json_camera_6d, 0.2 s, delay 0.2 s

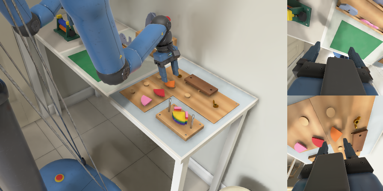R 112 -84 1101, 21 81 55, 79 -47 39, 52. L -318 -345 1279, -2 76 65, 81 39 -44, 94. Base. Camera 709, 1 -76 -65
{"right": {"position": [0.112, -0.084, 1.101], "rotation": [-0.577, -0.348, 0.739, 0.788, -0.475, 0.392], "gripper": 0.052}, "left": {"position": [-0.318, -0.345, 1.279], "rotation": [0.585, -0.518, 0.624, 0.811, 0.388, -0.439], "gripper": 0.094}, "base": [0.000, 0.000, 0.000]}

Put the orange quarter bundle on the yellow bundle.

{"right": {"position": [0.110, -0.089, 1.119], "rotation": [-0.567, -0.320, 0.759, 0.783, -0.496, 0.375], "gripper": 0.052}, "left": {"position": [-0.318, -0.345, 1.279], "rotation": [0.585, -0.518, 0.624, 0.811, 0.388, -0.439], "gripper": 0.094}, "base": [0.000, 0.000, 0.000]}
